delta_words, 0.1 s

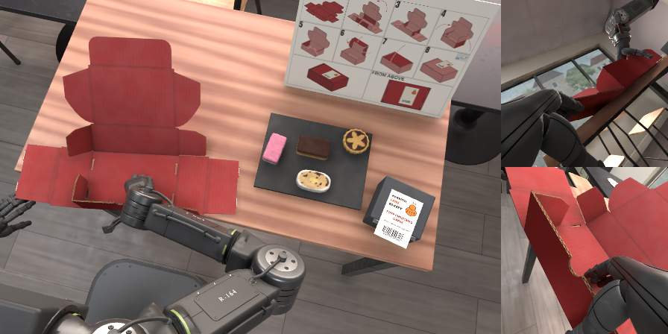R -275 989 219, -3 98 -17, -39 14 91, 81, tips 13 -7 103, 18 88 105, 3 89 105, -10 90 103, -24 87 86. L -565 1031 202, 61 58 54, -44 81 -39, 81, tips 13 10 103, 17 -89 104, 3 -90 105, -10 -90 102, -24 -88 86. Base. Camera 1812, -1 95 30, 100 1 0

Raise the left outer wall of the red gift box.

R right 1 down 7 near 3 tipnear 2 tipright 1 close 13t500501500i500501500m499492502r500500500l500501500 L right 6 up 32 away 11 tipaway 1 cw 4 tipright 1t500499500i500501500r500500500 B500500500
